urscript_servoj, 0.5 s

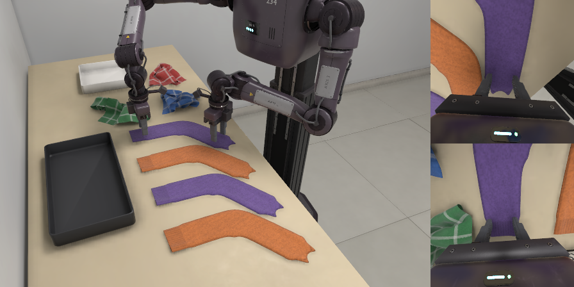R joints 80 60 -108 102 -65 -10 156, 423 -295 30, 0 0 -100, 42 91 0, 45. L joints 10 8 -74 107 45 -107 128, 262 -64 30, 0 0 -100, -99 -13 0, 45. Torso joints 771. Base. Camera 1064 683 803, -58 -55 -60, -69 72 0
servoj([1.4037, 1.0387, -1.8925, 1.7789, -1.1295, -0.1759, 2.7164]) # right
rq_move(151) # right
servoj([0.1785, 0.1417, -1.2981, 1.8731, 0.7910, -1.8675, 2.2270]) # left
rq_move(151) # left
set_torso([0.771])
set_base([0.000, 0.000, 0.0000])

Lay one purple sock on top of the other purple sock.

servoj([1.3748, 1.0281, -1.8906, 1.7575, -1.1052, -0.1871, 2.7034]) # right
servoj([0.1540, 0.1379, -1.2846, 1.8480, 0.7948, -1.8341, 2.2057]) # left
set_base([0.000, 0.000, -0.0001])
